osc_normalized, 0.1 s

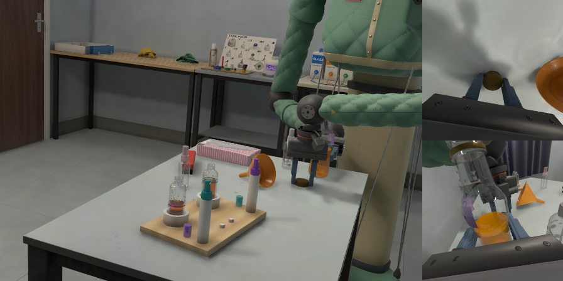R 442 74 72, 93 35 -13, 36 -93 0, 58. L 552 86 14, 0 -1 -100, 59 -81 0, 40. Base. Camera 1727 757 449, -73 -64 -25, -67 73 9

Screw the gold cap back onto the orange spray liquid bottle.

[0.000, 0.000, 0.000, 0.000, 0.000, 0.000, 0.02, 0.002, -0.027, 0.067, -0.001, 0.000, -0.056, 0.40, 0.000, 0.000, 0.000]
